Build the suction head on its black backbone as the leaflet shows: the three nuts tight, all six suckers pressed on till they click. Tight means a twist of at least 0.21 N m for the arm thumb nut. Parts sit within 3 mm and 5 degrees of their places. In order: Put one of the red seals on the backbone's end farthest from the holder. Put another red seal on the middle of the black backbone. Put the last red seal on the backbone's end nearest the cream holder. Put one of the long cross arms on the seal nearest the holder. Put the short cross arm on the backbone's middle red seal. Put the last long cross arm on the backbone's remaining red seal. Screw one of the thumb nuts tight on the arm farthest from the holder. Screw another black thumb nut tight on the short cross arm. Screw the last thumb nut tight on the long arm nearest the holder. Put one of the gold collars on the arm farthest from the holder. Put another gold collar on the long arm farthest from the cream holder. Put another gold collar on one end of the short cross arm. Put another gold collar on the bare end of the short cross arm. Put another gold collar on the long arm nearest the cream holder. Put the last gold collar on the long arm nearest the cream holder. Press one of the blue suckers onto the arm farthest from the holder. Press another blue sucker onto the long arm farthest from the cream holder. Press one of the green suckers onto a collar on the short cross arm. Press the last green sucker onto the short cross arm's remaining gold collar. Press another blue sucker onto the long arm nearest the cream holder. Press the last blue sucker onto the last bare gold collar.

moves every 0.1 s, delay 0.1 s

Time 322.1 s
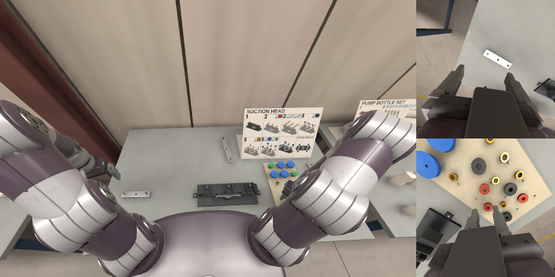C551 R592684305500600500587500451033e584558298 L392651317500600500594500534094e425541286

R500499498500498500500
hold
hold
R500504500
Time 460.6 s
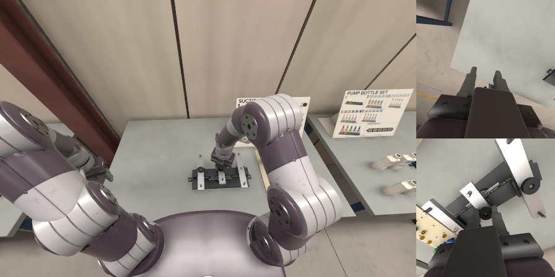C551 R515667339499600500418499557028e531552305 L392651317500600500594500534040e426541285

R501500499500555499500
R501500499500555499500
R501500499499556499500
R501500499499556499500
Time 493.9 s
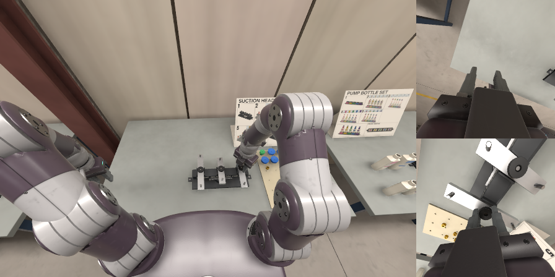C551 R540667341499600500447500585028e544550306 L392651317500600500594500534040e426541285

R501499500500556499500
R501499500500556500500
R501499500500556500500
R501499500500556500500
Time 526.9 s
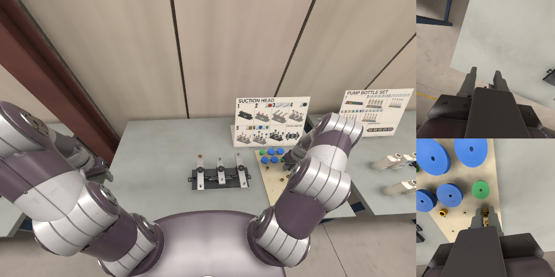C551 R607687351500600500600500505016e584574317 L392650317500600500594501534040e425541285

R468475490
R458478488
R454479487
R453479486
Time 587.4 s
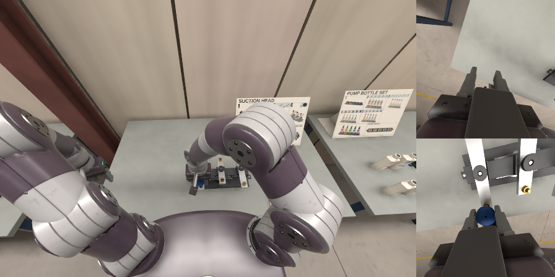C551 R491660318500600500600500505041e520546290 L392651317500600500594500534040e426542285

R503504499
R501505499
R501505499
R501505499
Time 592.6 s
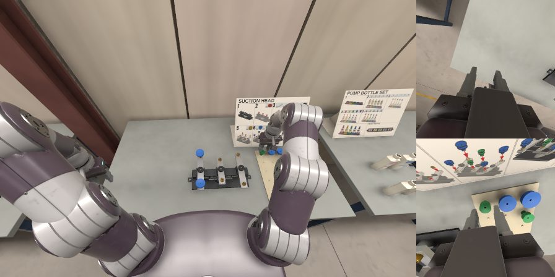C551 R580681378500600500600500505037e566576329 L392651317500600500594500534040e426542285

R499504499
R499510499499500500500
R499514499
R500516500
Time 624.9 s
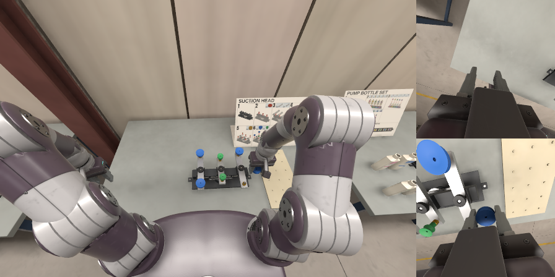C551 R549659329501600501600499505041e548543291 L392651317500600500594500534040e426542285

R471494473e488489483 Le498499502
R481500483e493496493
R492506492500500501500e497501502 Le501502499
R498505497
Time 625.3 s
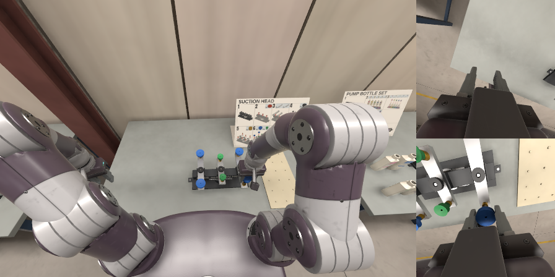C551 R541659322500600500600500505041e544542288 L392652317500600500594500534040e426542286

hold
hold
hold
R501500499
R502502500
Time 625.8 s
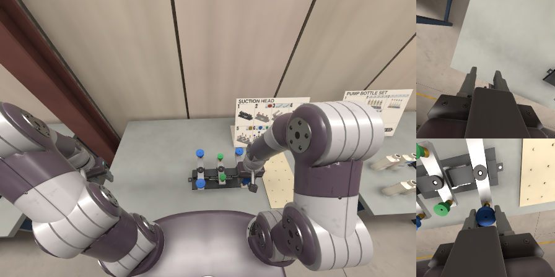C551 R541660321500600501600500505041e544542288 L392651317500600500594500534040e426542285

R502503500
R502504500
R502504500
R502504499
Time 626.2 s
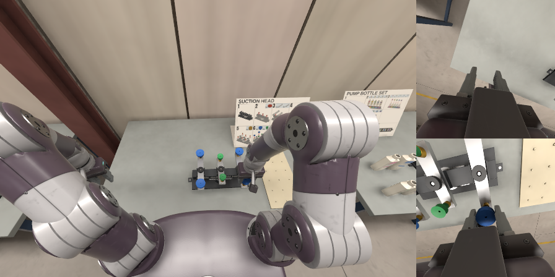C551 R541662321500600500600500505041e544542290 L392651317500600500594500534040e426542285

R501504499
R501504499
R500504499
R500504499
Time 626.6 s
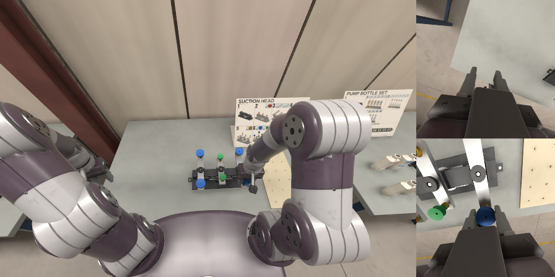C551 R541664321500600500600500505041e544543292 L392651317500600500594500534040e426542285

R501505500
R501505500
hold
hold
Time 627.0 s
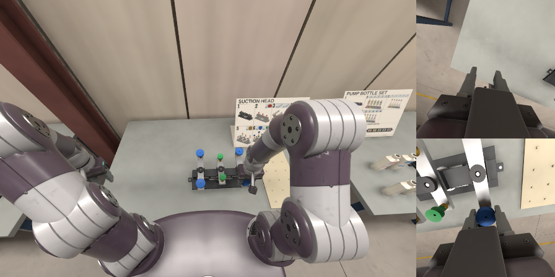C551 R541665321500600500600500505041e544544293 L392651317500600500594500534040e426542286

hold
R500501500
R500499500
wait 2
R500499500500500500515
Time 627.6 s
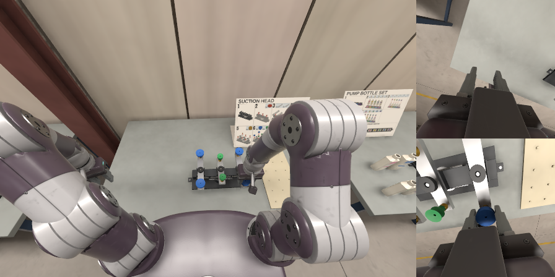C551 R541665321500600500600500505041e544544293 L392651317500600500594500534040e426542285

R500499500500500500509
hold
R501499499
R501498499
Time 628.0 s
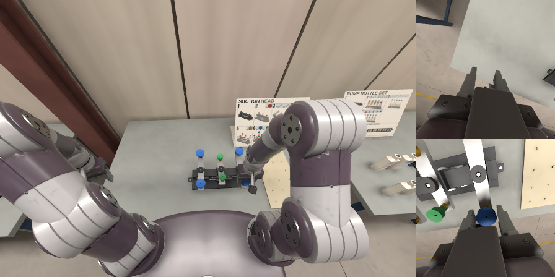C551 R541665321500600500600500505050e544544293 L392651317500600500594500534040e426542285

R501493499
R501487499
R505478501500501500500
R511473503500502500500
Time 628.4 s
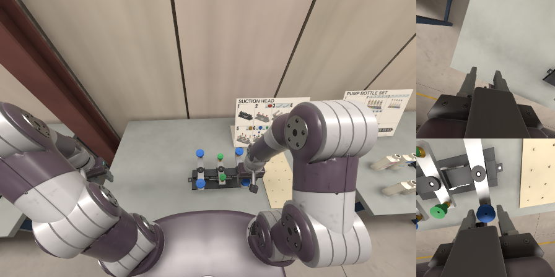C551 R543657322500600501600500504050e545541287 L392651317500600500594500534040e426542285

R525479508500504500500e509491493 Le500501500
R540490513499506499500
R548496513499508499500
R551497509500508499500
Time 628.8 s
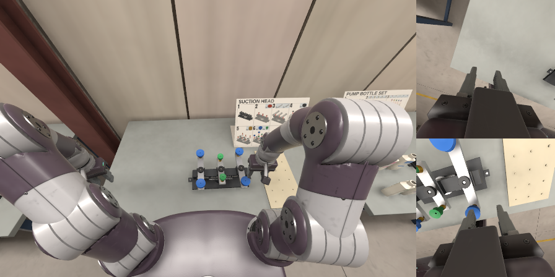C551 R556653326499600500600501496050e550539287 L392652317500600500594500534040e426542285

R553497503500508499500
R553497499500507499540
R553497497500507499540
R553497497500508498539
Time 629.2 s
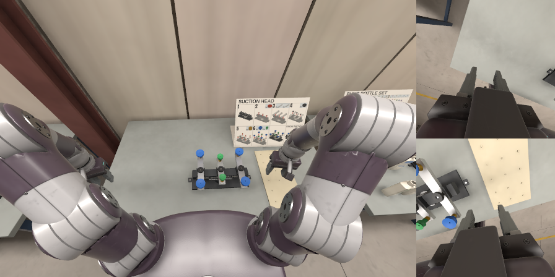C551 R578652327499600500599501485086e559540289 L392652317500600500594500534040e426542285

R549498497499508498500
R544498498499506498500
R532498498500504499500
R520499498500503499500
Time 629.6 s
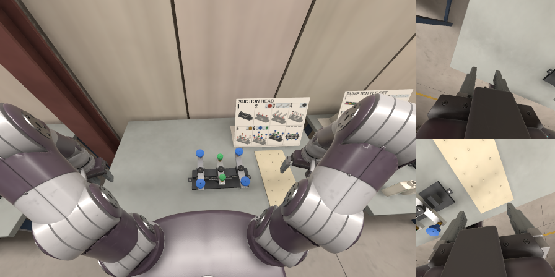C551 R596651327499600500597501476094e567543290 L392652317500600500594500534040e425542285

R510499498
hold
hold
hold
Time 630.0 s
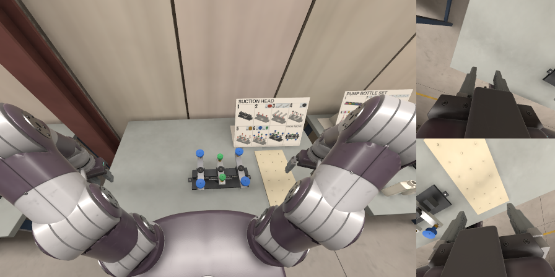C551 R599651327500600500597500475094e569543291 L392652317500600500594500534040e426542285

hold
hold
hold
hold
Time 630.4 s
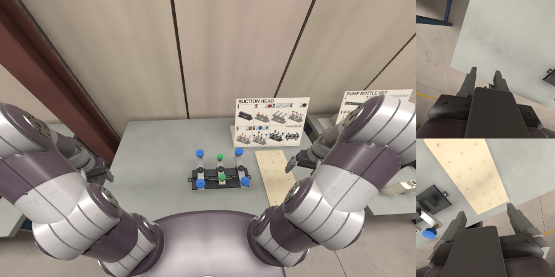C551 R599651327500600500597500475094e568543291 L392652317500600500594500534040e426542285

hold
hold
hold
hold
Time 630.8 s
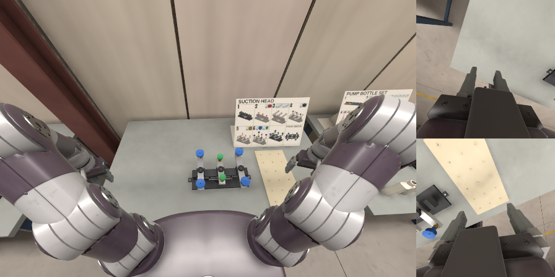C551 R599651327500600500597500475094e569543291 L392652317500600500594500534040e426542285

done
